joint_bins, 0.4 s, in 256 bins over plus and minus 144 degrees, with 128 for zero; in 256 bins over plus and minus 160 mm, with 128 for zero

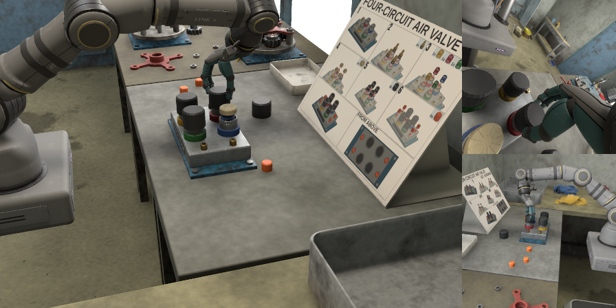R joints 20 48 28 56 12 98 -116, 514 37 104, 0 0 -100, -49 87 0, 42, tips 12 11 105, 20 66 105, 5 66 106. Torso joints 510. Base. Camera 253 -1029 562, 22 84 -49, 96 -27 -2

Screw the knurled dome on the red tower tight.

133 110 125 155 141 98 151 78 129 139 125 128 122 127 128 121 126 128 128 128 128
